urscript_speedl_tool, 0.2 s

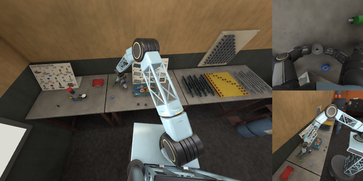R -163 910 676, 0 100 0, -65 0 76, 35, tips 0 -31 158, 30 123 159, 0 28 160, -30 125 157. Base. Camera 1771, 0 83 56, 100 0 0

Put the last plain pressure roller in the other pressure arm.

speedl(in_tool([0.000, 0.000, 0.000, 0.00, 0.00, 0.00]), a=5)
rq_move(210)
set_thumb([0.000, 0.024, 0.000])
set_index([0.000, 0.000, 0.000])
set_middle([0.000, -0.025, 0.000])
set_ring([0.000, 0.000, 0.000])
set_base([0.000, 0.000, 0.00])
